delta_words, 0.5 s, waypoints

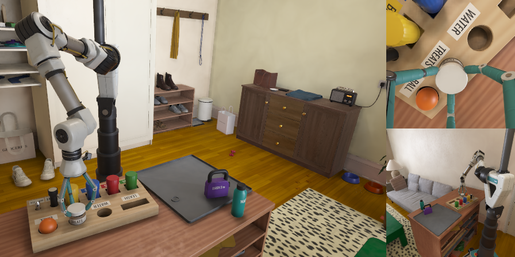R -369 644 834, 0 100 0, 68 1 -73, 55, tips 0 -32 198, 29 18 199, -30 18 199. Base. Camera 738, 3 35 94, 100 -8 0

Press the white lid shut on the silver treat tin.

R right 2 down 1 away 1 tipaway 0 close 15t500525493i463481487m537481487 B500500500
